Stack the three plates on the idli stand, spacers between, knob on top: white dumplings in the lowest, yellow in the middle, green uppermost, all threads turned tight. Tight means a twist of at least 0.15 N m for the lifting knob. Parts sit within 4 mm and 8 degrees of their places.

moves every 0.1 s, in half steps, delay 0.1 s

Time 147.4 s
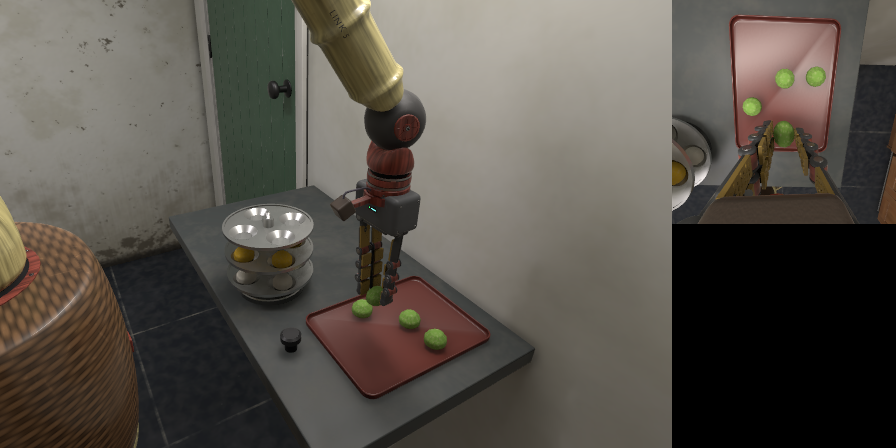C530 R515612398500600500560500420030e450462375

R401456550
R401456550
R401456550
R404456550
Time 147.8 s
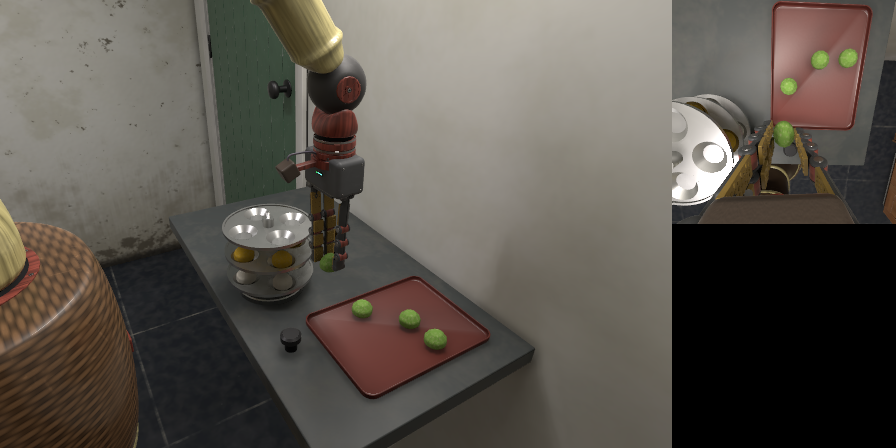C530 R495603409500600500560500420030e435453378

R404456550
R404456550
R402458551
R402468551501498502500
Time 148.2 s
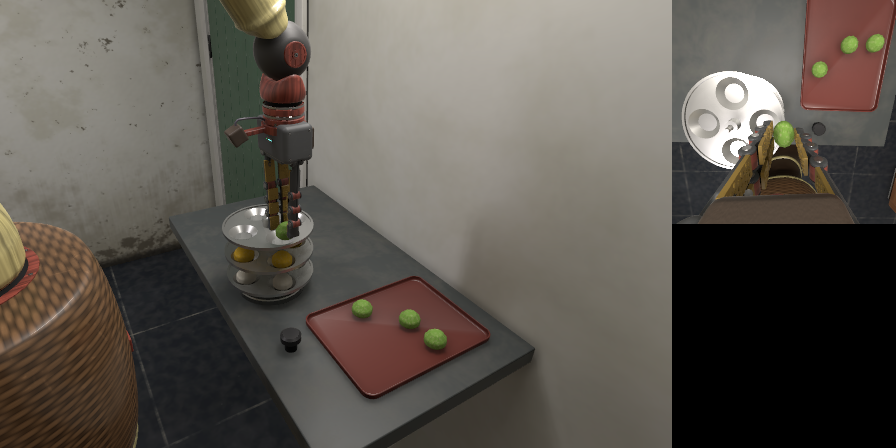C530 R475595420500600500560500420030e420446378

R405484549
R423514540501500502500
R447540526
R475546512
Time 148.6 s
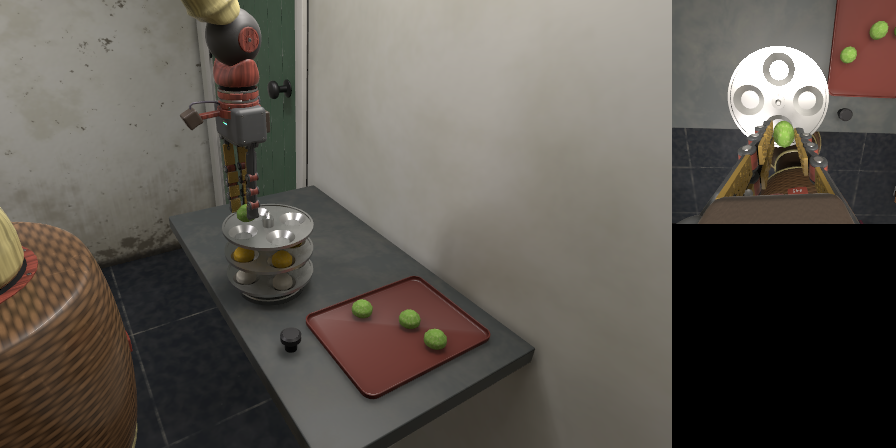C530 R459597428501600499560499420030e413445381

R492536503
R500516500
hold
hold
